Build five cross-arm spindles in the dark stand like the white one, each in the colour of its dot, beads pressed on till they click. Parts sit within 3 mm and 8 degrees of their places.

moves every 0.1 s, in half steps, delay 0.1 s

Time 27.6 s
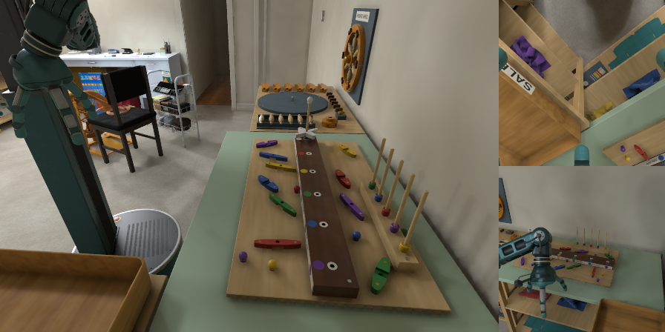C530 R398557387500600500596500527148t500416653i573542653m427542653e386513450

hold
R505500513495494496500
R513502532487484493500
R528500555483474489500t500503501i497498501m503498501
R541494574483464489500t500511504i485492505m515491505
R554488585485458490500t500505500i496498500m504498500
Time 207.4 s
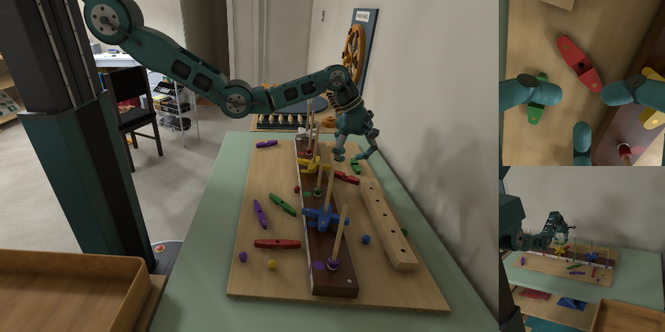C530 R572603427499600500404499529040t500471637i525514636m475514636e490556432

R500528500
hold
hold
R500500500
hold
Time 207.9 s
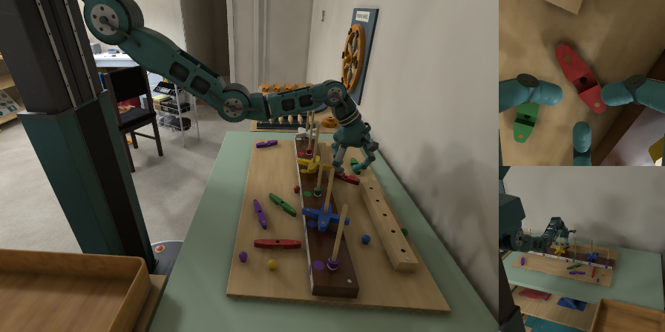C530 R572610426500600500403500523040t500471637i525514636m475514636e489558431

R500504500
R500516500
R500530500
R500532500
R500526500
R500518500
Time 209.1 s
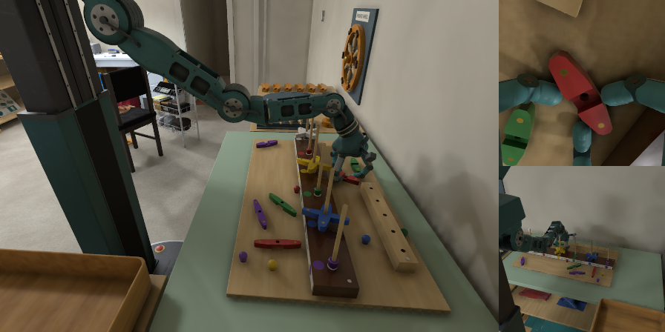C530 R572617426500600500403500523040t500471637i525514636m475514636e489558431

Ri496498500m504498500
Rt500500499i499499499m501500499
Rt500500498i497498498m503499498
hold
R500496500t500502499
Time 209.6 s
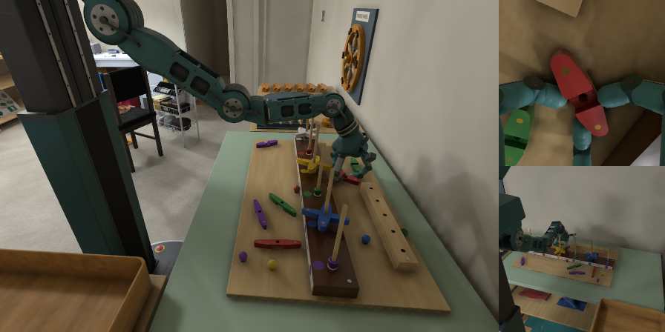C530 R572618426500600500403500523032t500476635i522512636m479512636e489558431

R500492500
R500486500t500501500
R498478500
R500472500
R500470500
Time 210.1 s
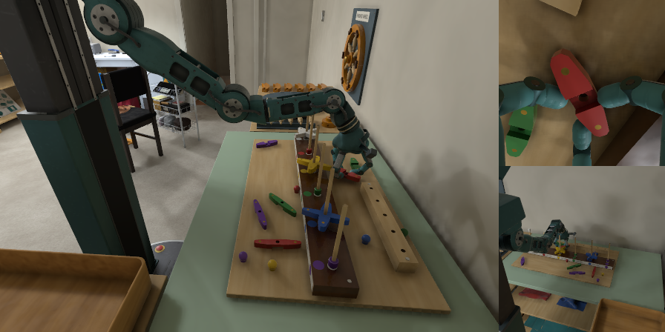C530 R572614426500600500403500523031t500477635i522512636m479512635e489558431

R500474500
Ri497498498
hold
hold
R500472502500502500500i497498499
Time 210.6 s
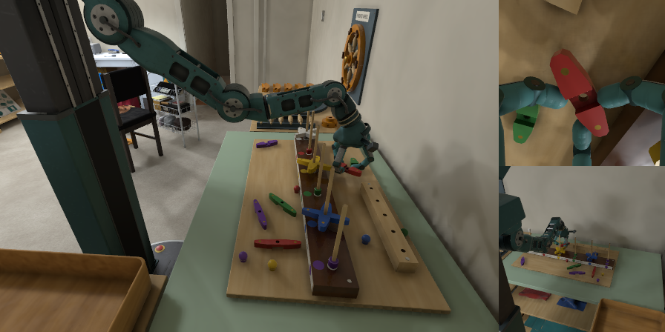C530 R572610426500600500403500523031t500477635i521512636m479512635e489558431

R499442504500506500500t500501500i497498499
R494414509500510500500i497498499
R487406515498512502500
R479400527498514502500
R469404537500516502500
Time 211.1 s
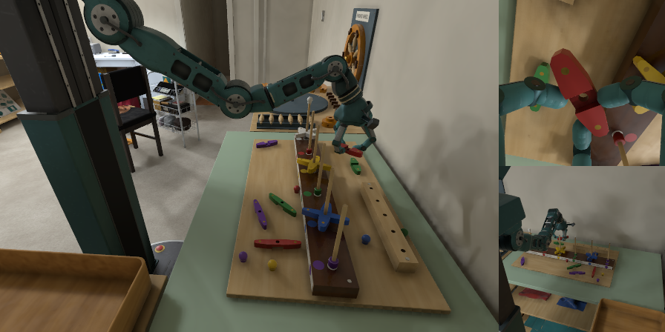C530 R570592429500600500405500530031t500477636i521512636m479512635e491556432

R461412549500514500500
R455420556500512502500
R448430566500510502500
R445440571498508502500
R443456571498504502500i497497498
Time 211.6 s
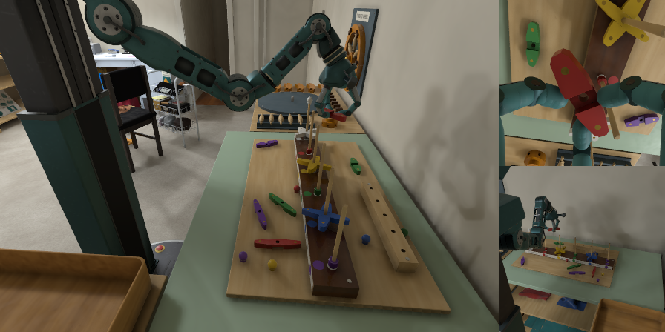C530 R559571443500600500409500540031t500477636i521512636m479512635e491554441

R448474566i497497498
R463504547i497497498
R481528524500502502500
R493526507
Ri497497499
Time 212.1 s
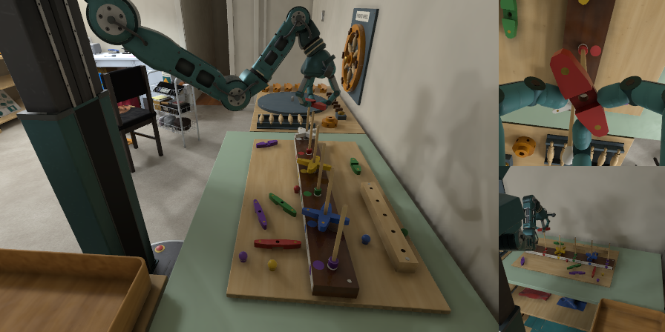C530 R549570455500600500409500542031t500477636i521512636m479512635e488557450

hold
hold
R500500500i497497498
R498504500500500498500i497497498
R498510500i497497498
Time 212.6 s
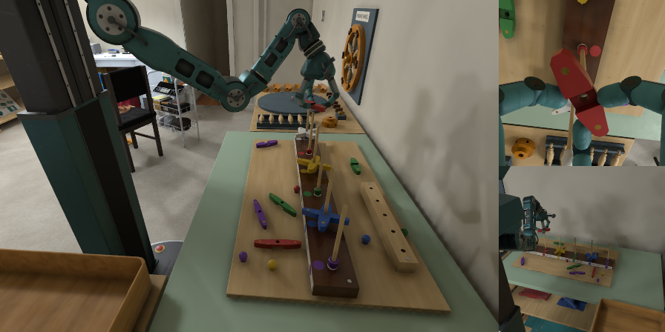C530 R549570455500600500409500542031t500477636i521512636m479512635e487557450

R498512502499500496500i497497498
R500512502i497497498m501499500
R500512500i497497498
R500512500i497497498
R500510500i497497498
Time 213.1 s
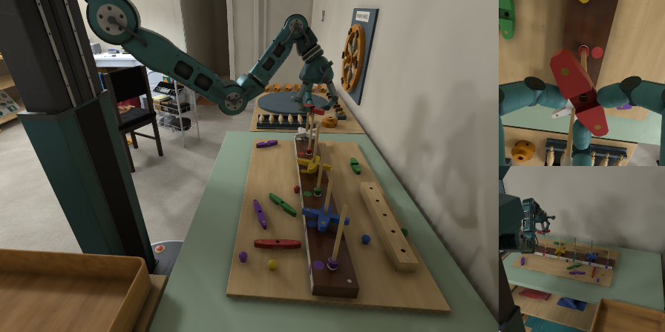C530 R549573455501600499409502542031t500477636i521512636m479512636e485560450

Ri497497498
Ri497497498
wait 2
R500528498502500498500
R499554496i497497498
R497566496499500496500i497497498m502499499
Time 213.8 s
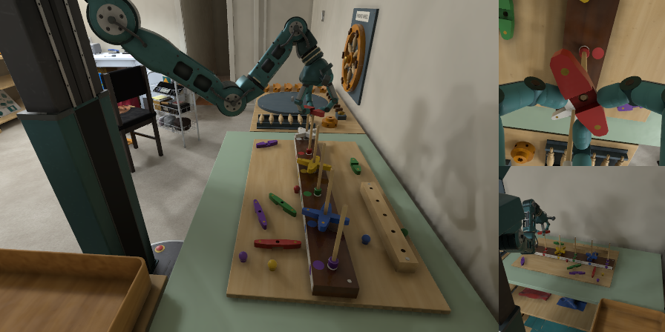C530 R549576455502600500409502542031t500477636i521512636m479512636e484562449

R500558500497498495500i497497498
R498546502i497497498
R500532500497500496500i497497498
R500518500492500489500i497497499
R500508500484500483500i498497499
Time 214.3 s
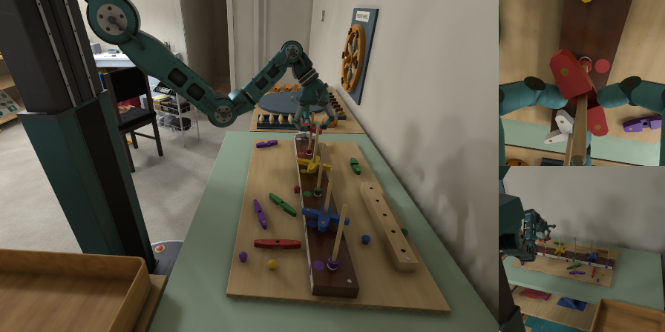C530 R549590455505600498409506542031t500477636i521512636m479512636e477569448

R498500500479500480500i498497499
R498498500479500478500i497497498
R498500502479500478500i497497498m501499499
R500500500479500480500i497497498
R500500500479500480500i497497498
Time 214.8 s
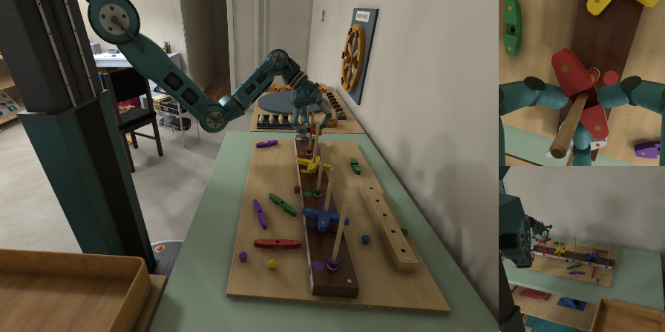C530 R549590455523596482412528539031t500477636i521512636m480512635e469575451

R500500500481500479500i497497498
R500500500489500486500i497497498
R500500500497500496500m502499500
R500500500508500509500i497498499
R502502498513500516500
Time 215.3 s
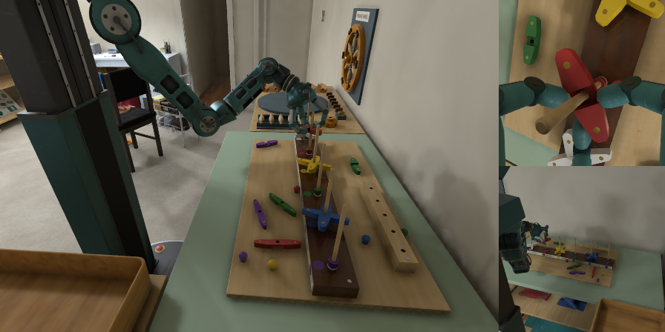C530 R550590454535589471417544535031t500477636i521512636m480512635e463578452

R502514498511500512500
R500530500
R498542500
R498544500
R500542500
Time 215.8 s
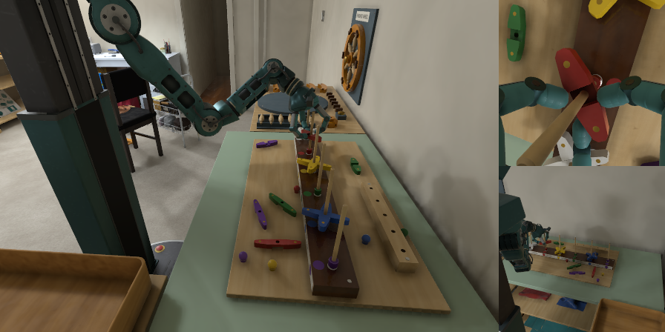C530 R550596454528593477414535537030t500477636i521512636m480511636e464578451

R500538500
R500532500
R500520500
R500510500t500499500i499499499m500500499
Rt500496500i501501499m497502500
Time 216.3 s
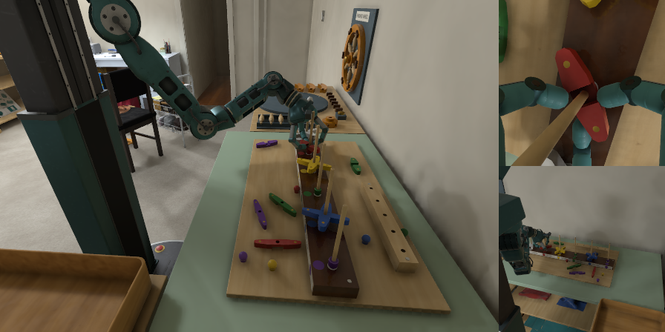C530 R550605454528593477414535537030t500477636i521512636m480511636e462580450

Rt500494501i503502500m495503501
Ri503502500m495503501
hold
hold
hold
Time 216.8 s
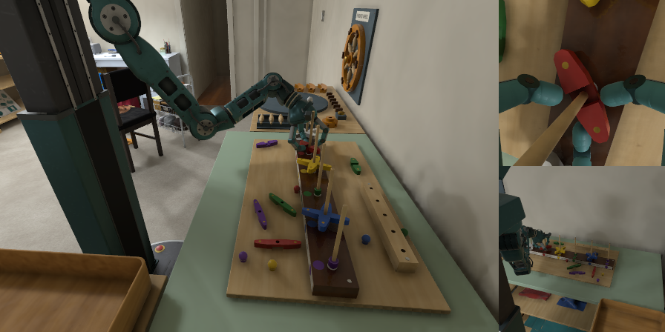C530 R550605454528593477414535537040t500472637i524514636m475514636e461580449

hold
hold
R500470500t500506500i496498500m504498500
R500438500
R495410495502502502500i496498500m504498500
R484404483504506501500t500500499i499499499m501499499
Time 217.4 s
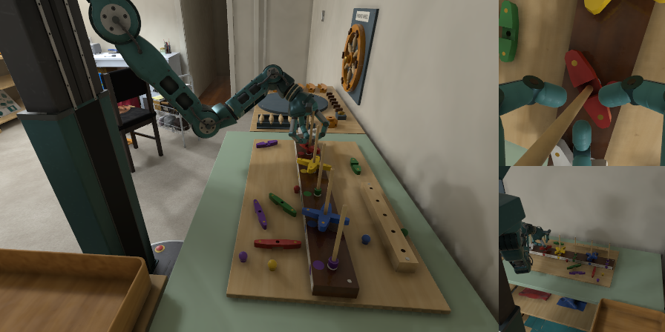C530 R550597454528593477414535537033t500476637i522513636m478513636e463579450

R464424454506512501500t500501498i497498498m503498498
R443460430509520502500t500498500i499500500m501500500
R430494417511524504500t500501499i497498499m503498499
R428514411511526504500t500501500
R430526410511530504500t500500501i500500501m500500501
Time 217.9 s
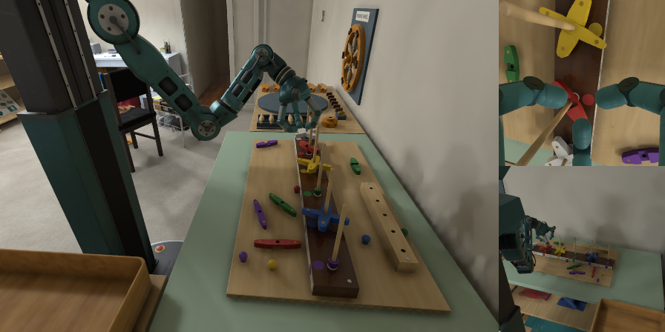C530 R537584439524595481420530552029t500476635i519511635m480511635e464579446

R434530409511532502500t500500501
R438530407513534501500
R441530404513536501500
R448528405513538501500
R452528406513538501500
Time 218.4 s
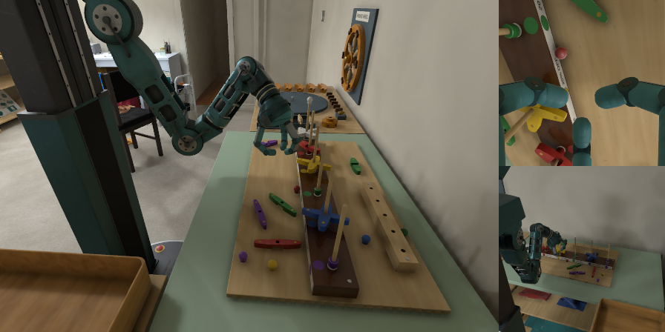C530 R520592415518597486439522576029t500477636i519511636m480511636e453586435

R460528406515538501500
R466528407514538499500
R472530404512538500500
R475530401512536498500
R480530396512536498500
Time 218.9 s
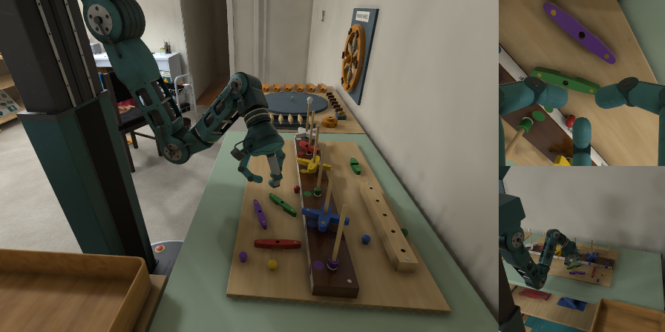C530 R511600391514599493469511594029t500477636i519511636m480511636e449587425

R484532393512536498500
R490532394510534498500
R493528399507530496500
R495522417505524497500
R497516437504516497500
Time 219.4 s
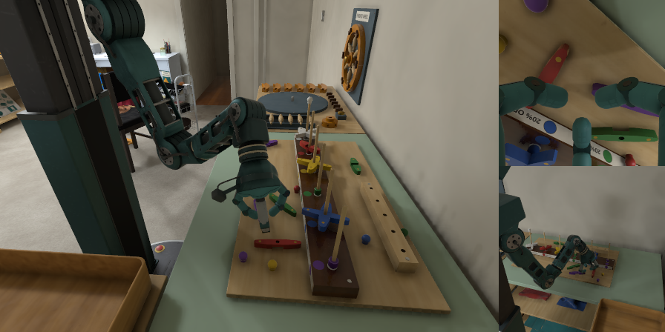C530 R508607364516599499498501600029t500477636i519511636m480511636e450585414

R499510465502508498500
R498504490500504500500
hold
hold
hold
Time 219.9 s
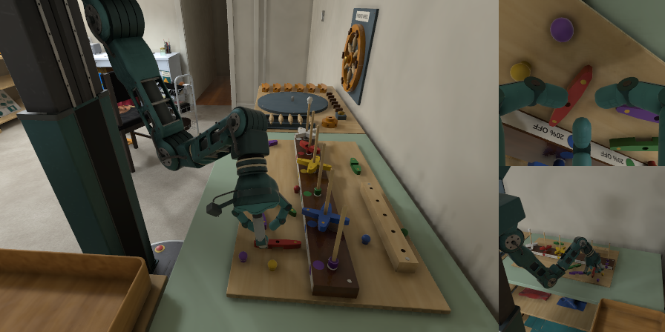C530 R507609358516599500504499600029t500477636i519511636m480511636e451583409

hold
R502516500
R502530500
R500534500
R500526500
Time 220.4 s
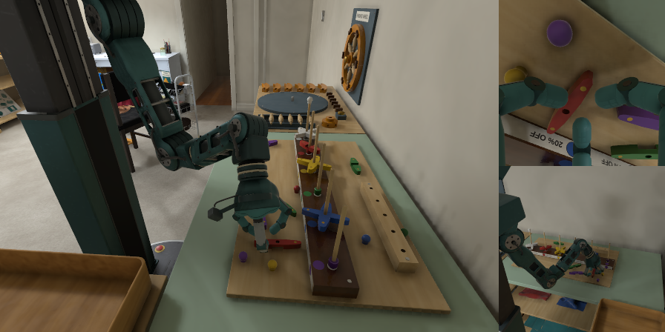C530 R508613358516599500504500600029t500477636i519511636m480511636e451584410

R500518500498500500500
R500510500
R500506502
hold
R500500500
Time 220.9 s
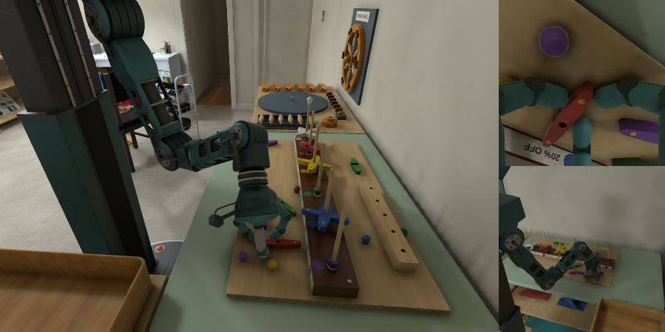C530 R508617358516599499504500600029t500477636i519511636m480511636e449585411

Rt500503500i498499500m502499500
Rt500505500i496498500m504498500
Rt500505500
Rt500504500i496498500m504498500
Rt500498500i496498500m499500500
Rt500500499i499499499m501499499
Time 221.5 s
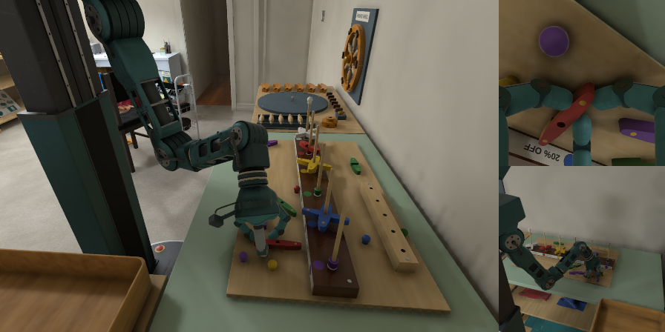C530 R508617358516599499504500600021t500481637i516509636m483510637e449585411

Rt500502498i498499498m503498498
Rm504498498
hold
R500494500
R500490500t500503499i499499500
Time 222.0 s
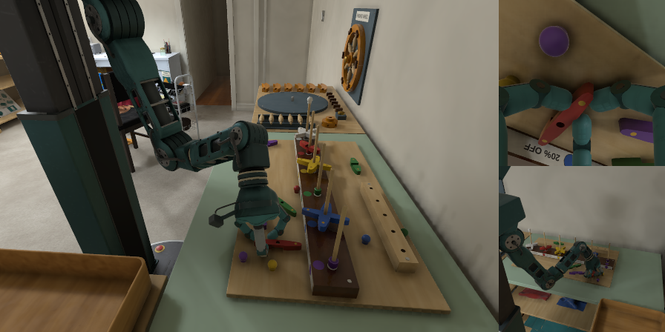C530 R508617358516599499504500600019t500481636i514508635m485509636e449585411

R500482500
R500474500i499499500
R500468500
R500470500
R500482500
